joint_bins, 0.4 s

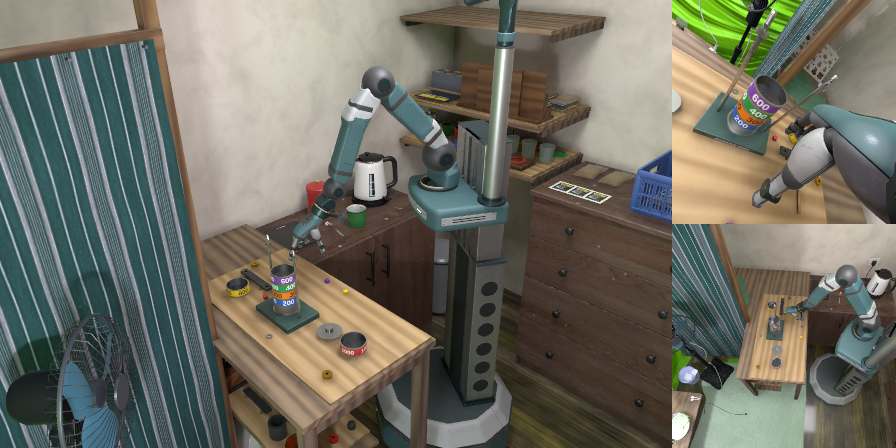R joints -9 32 128 -18 -2, 534 88 174, 1 -2 -100, 98 19 1, 66, tips 15 -9 124, 16 101 125, 6 44 74. Torso joints 792. Base. Camera 659 1692 1116, -13 -88 -46, -98 17 -5

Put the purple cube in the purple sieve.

142 157 152 75 121 177 128 128 128 128 128 128 128 128 128 128 128 128 128
